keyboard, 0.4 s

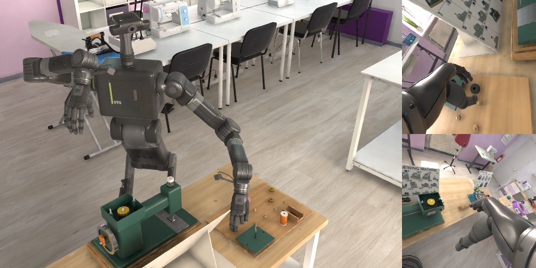R -420 744 1295, 0 100 0, -17 0 -99, 96, tips 15 -12 123, 21 106 124, 4 106 125, -13 107 122, -28 104 102. L 132 1236 1295, 0 100 0, 17 0 99, 39, tips 15 -20 124, 24 -74 125, 6 -74 125, -10 -40 66, -21 -39 60. Base. Camera 1280, 0 52 85, 100 1 0

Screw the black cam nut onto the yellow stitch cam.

L> a1 s1
